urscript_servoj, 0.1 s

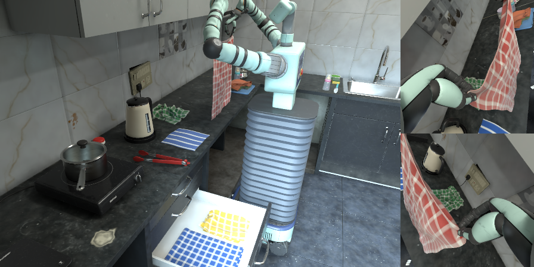R joints 100 73 -46 114 145 -117 89, 370 -147 1338, -17 0 -98, 91 38 -16, 0, tips 13 36 103, 18 46 105, 4 45 104. L joints 94 64 -37 110 146 -121 82, 372 139 1336, -17 0 -99, -80 59 14, 0, tips 15 -38 103, 18 -46 106, 4 -46 105. Torso joints 333. Base. Camera -203 1673 1597, 35 -82 -45, -92 -40 2
servoj([1.7418, 1.2666, -0.7956, 1.9821, 2.5346, -2.0397, 1.5460]) # right
rq_move(255) # right
set_thumb([0.013, 0.036, 0.103]) # right
set_index([0.018, 0.046, 0.105]) # right
set_middle([0.004, 0.045, 0.104]) # right
servoj([1.6376, 1.1126, -0.6380, 1.9253, 2.5500, -2.1054, 1.4234]) # left
rq_move(255) # left
set_thumb([0.015, -0.038, 0.103]) # left
set_index([0.018, -0.046, 0.106]) # left
set_middle([0.004, -0.046, 0.105]) # left
set_torso([0.333])
set_base([0.000, 0.000, 0.0000])

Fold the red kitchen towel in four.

servoj([1.7443, 1.2630, -0.7979, 1.9804, 2.5340, -2.0407, 1.5482]) # right
set_thumb([0.017, 0.062, 0.089]) # right
set_index([0.017, 0.027, 0.096]) # right
set_middle([0.004, 0.038, 0.101]) # right
servoj([1.6345, 1.1153, -0.6358, 1.9252, 2.5512, -2.1058, 1.4201]) # left
rq_move(254) # left
set_thumb([0.015, -0.047, 0.100]) # left
set_index([0.017, -0.035, 0.102]) # left
set_middle([0.003, -0.043, 0.103]) # left
set_base([0.002, -0.049, -0.0036])
